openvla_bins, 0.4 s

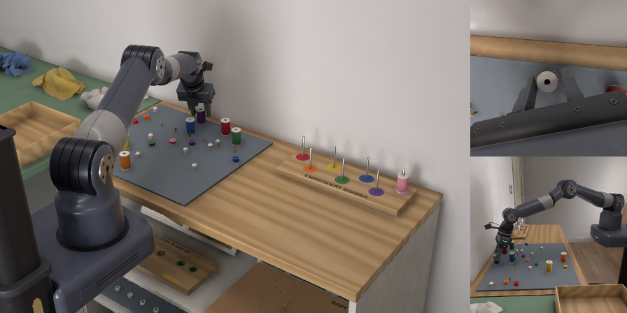R -112 -145 2150, 13 61 78, 96 11 -25, 41. Base. Camera 1009, -3 -86 -51

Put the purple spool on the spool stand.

128 128 128 128 126 127 57 128 128 128
